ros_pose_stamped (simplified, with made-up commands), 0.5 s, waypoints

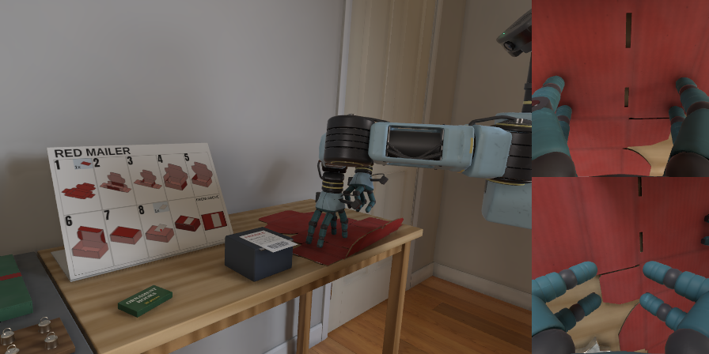R 505 -140 39, -12 38 -92, 12 92 37, 40, tips 19 -28 113, 19 28 112, -19 28 112, -19 -28 112. L 484 106 17, 1 4 -100, 6 100 4, 112, tips 18 65 131, 19 -66 131, -19 -66 131, -19 66 131. Base. Camera 11 989 361, 62 -77 -18, -78 -63 4
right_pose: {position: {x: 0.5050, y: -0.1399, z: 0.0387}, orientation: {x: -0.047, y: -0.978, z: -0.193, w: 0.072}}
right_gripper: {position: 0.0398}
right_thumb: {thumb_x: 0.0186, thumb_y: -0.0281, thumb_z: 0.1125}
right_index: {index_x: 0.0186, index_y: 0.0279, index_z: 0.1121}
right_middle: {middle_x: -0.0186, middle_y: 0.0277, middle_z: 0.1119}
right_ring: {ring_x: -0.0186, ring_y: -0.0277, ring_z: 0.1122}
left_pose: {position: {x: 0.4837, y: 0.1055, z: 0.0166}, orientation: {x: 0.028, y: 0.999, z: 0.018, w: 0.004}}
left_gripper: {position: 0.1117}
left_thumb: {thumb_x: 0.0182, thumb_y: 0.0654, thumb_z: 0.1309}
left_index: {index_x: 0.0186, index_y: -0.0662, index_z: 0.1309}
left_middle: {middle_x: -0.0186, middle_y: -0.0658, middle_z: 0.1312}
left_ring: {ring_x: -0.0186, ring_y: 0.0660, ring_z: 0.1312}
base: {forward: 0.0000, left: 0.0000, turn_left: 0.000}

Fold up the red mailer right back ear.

right_pose: {position: {x: 0.5118, y: -0.1315, z: 0.0085}, orientation: {x: -0.035, y: -0.978, z: -0.192, w: 0.075}}
right_gripper: {position: 0.0393}
right_thumb: {thumb_x: 0.0186, thumb_y: -0.0287, thumb_z: 0.1131}
right_index: {index_x: 0.0186, index_y: 0.0279, index_z: 0.1122}
right_middle: {middle_x: -0.0186, middle_y: 0.0272, middle_z: 0.1113}
right_ring: {ring_x: -0.0186, ring_y: -0.0275, ring_z: 0.1123}
left_pose: {position: {x: 0.4827, y: 0.1070, z: 0.0066}, orientation: {x: 0.030, y: 0.999, z: 0.043, w: 0.002}}
left_gripper: {position: 0.1004}
left_thumb: {thumb_x: 0.0183, thumb_y: 0.0656, thumb_z: 0.1309}
left_index: {index_x: 0.0186, index_y: -0.0581, index_z: 0.1338}
left_middle: {middle_x: -0.0186, middle_y: -0.0626, middle_z: 0.1325}
left_ring: {ring_x: -0.0186, ring_y: 0.0659, ring_z: 0.1312}
base: {forward: -0.0001, left: 0.0000, turn_left: 0.000}
